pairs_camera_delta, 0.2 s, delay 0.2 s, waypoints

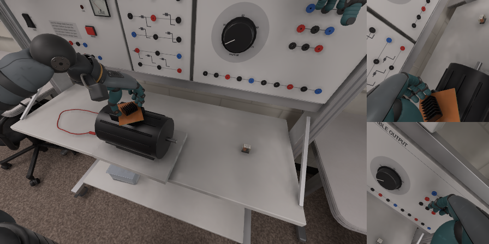R 250 -188 253, 0 70 71, 31 -68 67, 96, tips 15 -12 123, 21 106 124, 4 106 125, -13 107 122, -28 104 102. L -165 -45 469, -13 60 79, -70 51 -50, 54, tips 15 -13 124, 21 -81 125, 4 -82 125, -12 -81 122, -27 -81 109. Camera 1324, 0 -70 -72

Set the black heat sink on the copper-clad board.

R: position x=+1 y=+0 z=+0 rotation rx=+0.1 ry=+0.0 rz=+0.1 | L: position x=+0 y=-5 z=-5 rotation rx=-0.1 ry=+0.0 rz=-0.2 grip=+2 thumb thumb_x=+0 thumb_y=+1 thumb_z=+0 index index_x=+0 index_y=-1 index_z=+0 middle middle_x=+0 middle_y=-1 middle_z=+0 ring ring_x=+0 ring_y=-2 ring_z=+0 little little_x=-1 little_y=-3 little_z=+0
